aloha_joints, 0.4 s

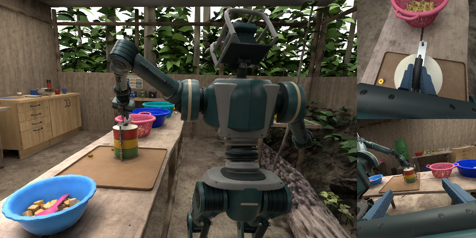R joints 29 34 6 108 -59 87 -47, 411 -179 347, 2 100 -7, 100 -1 8, 110. L joints 41 137 -66 122 -58 23 -30, 305 554 241, 63 10 -77, -10 -97 -20, 16. Torso joints 350. Base. Camera -819 274 459, 98 -2 -20, -2 -100 2
[0.710, 2.395, -1.148, 2.130, -1.006, 0.394, -0.519, 0.14, 0.512, 0.595, 0.100, 1.885, -1.035, 1.517, -0.819, 1.00, 0.350, 0.000, 0.000, 0.000]

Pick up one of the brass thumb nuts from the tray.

[0.701, 2.398, -1.145, 2.133, -1.009, 0.386, -0.509, 0.27, 0.512, 0.595, 0.100, 1.885, -1.034, 1.517, -0.819, 1.00, 0.350, 0.000, 0.000, 0.000]
